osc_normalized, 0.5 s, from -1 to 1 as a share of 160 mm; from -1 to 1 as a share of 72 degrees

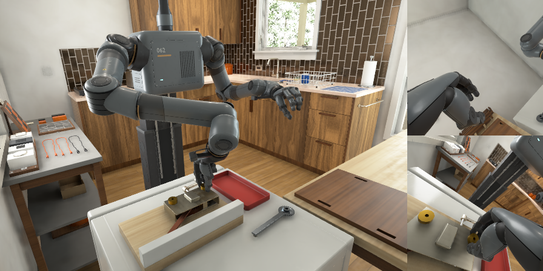R 488 -130 80, 2 1 -100, -99 17 -1, 17, tips 17 30 123, 25 65 125, 6 62 124, -14 43 56. L 509 250 252, 70 -30 -65, -60 25 -76, 36, tips 17 -21 124, 26 -73 125, 6 -73 124, -13 -40 67. Camera 1046 -506 482, -78 53 -33, 57 82 -4

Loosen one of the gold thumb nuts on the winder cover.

[-0.001, 0.005, -0.002, -0.005, -0.001, 0.112, 0.93, -0.002, -0.037, 0.010, 0.000, 0.011, -0.001, 0.000, 0.025, 0.005, 0.000, 0.000, 0.000, 0.000, -0.001, 0.000, 0.000, 0.000, 0.000, 0.25, 0.000, 0.000, 0.000, 0.000, 0.000, 0.000, 0.000, 0.000, 0.000, 0.000, 0.000, 0.000]
